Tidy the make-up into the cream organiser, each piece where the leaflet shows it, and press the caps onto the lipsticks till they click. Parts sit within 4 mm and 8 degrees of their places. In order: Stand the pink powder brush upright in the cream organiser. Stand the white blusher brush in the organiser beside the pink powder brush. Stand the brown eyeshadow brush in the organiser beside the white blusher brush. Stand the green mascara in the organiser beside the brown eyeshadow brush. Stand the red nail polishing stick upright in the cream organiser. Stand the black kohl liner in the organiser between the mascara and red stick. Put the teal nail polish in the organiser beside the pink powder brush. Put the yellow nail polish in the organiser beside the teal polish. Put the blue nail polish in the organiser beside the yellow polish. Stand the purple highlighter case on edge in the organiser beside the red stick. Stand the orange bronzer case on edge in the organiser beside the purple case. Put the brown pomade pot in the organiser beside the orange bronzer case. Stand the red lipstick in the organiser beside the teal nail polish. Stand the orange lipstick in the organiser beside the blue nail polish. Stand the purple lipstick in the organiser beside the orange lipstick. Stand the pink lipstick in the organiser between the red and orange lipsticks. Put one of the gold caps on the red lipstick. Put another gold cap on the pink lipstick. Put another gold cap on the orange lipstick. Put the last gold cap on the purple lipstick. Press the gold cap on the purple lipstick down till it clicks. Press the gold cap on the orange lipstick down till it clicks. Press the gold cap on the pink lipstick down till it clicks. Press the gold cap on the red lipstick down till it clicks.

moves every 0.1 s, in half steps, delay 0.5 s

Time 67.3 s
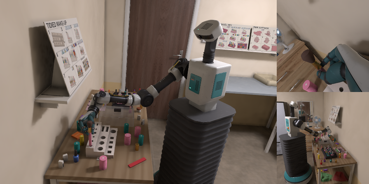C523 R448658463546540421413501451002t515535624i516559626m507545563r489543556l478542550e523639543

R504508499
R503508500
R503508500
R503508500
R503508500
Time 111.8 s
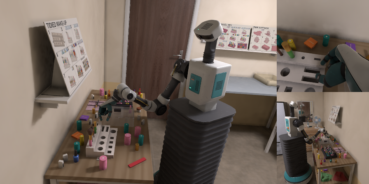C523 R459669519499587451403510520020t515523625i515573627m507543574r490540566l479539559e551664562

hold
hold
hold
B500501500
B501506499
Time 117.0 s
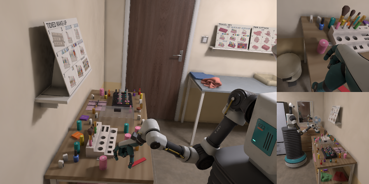C523 R495676432489595471421509560038t515507620i516578610m507543574r490540566l479539559e592666436

R522514523516514491500i500497500m500500499r500500499l500501500
R512506511509508495500t501504499i500500501m500500501r500500501l500500501
R505502503t500501499i500498499r500501500l500500499
Rt500502500i500501500r500500501l501500500
hold
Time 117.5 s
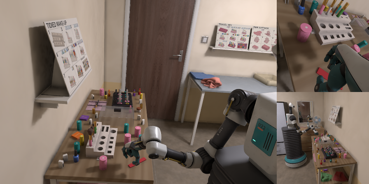C523 R503683442496600492434503575025t516517608i517572607m507543574r490540566l479539559e595667433

hold
hold
hold
R501496502
hold
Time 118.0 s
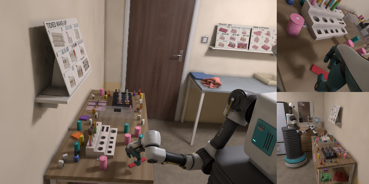C523 R506685446500600500440500580020t516522606i517570607m507543574r490540566l479539559e596667432

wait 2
R505514496
R503530495503498500500
R505534496
R503524497
R502514499
R502504499
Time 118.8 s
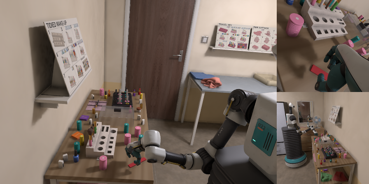C523 R506685446500600500440500580020t516523607i517571607m507543574r490540566l479539559e596667433

hold
hold
R503500497
R502504499
R502508499
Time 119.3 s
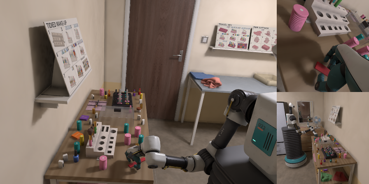C523 R506692446500600501439499579020t516523607i517571607m507543574r490540566l479539559e598668432

R502508499
R502506499
R502496499
hold
Ri500500501
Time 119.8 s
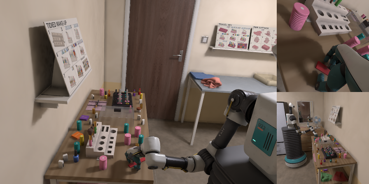C523 R506694446500600501439499579020t516523607i517571607m507543574r490540566l479539559e599668432

hold
hold
hold
Rt501501500i500499500
Rt501505500i500495500
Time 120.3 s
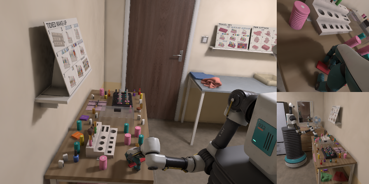C523 R506694446500600501439499579019t516523607i517571608m507543574r490540566l479539559e599668433

hold
Ri500495500
Rt500502500i501495500
Ri501495500
Rt500497500i501495500
Rt500498500i500499500
R503498497t500502499i500499499m500500499r500500499l500500499
Ri500499499m500500497r500500497l500500498
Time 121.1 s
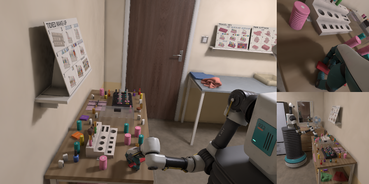C523 R506694446500600501439499579011t517528607i517565608m507543574r490540566l479539559e599668433

R502500499t500504499i500497499l500500497
Rm500500497r500500497
Rm500500497r500500497l500500498
Rm500500497r500500497l500500498
Rm500500497l500501498
hold
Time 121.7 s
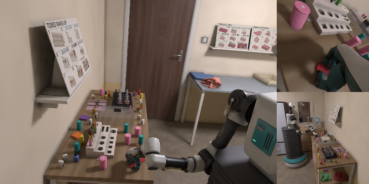C523 R506694446500600501439499579009t517528606i518562607m507543572r490540565l479539558e599668432

Rm500501498r500501499l500501499
hold
hold
R502492499r499501499
R502486499
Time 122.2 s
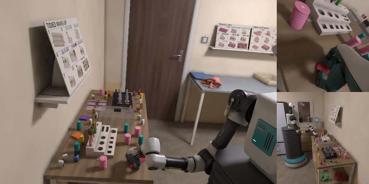C523 R506694446500600501439499579009t517529607i518562608m507543568r490540561l479540555e599668432

R502480499
R502478499
R502478499
R502476499
R500468500
R500454500498502501500
R497432500
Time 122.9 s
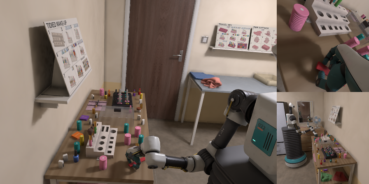C523 R506691446500600501439499579009t517529607i518562608m507544566r490541559l478541554e598668432

R493410501498502504500
R486396502496504508500
R480398504493506511500
R474418503492508512500
R474446503492508512500
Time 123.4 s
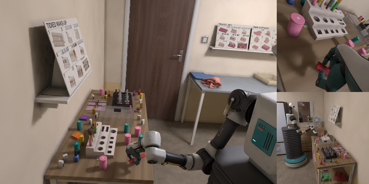C523 R506682446499600500440500580009t517529607i518562608m507544566r490541559l478541554e595666432

R483474501495506509500
R494490502
R502496499
hold
hold
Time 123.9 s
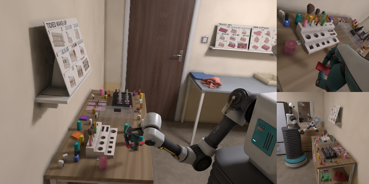C523 R500662447490599495444499583009t517529607i518562608m507544566r490541559l478541554e583661432

Ri501496498
B501499499
B506495490
B516486475
B527477458
B535469445
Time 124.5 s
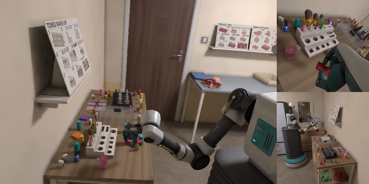C523 R499661447488599494445499584009t517529607i518562608m507544566r490541559l478541554e582661433

B539466439
B538466440
B532472450
B523480464
B511490482
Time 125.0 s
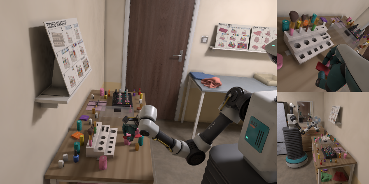C523 R495660462487599495452498588009t518529607i518562608m507544566r490541559l478541554e578661440

hold
hold
hold
hold
hold
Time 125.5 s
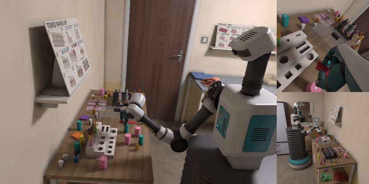C523 R489661498487599497468499595009t518529607i518562608m507544566r490541559l478541554e567661462

hold
hold
hold
hold
hold
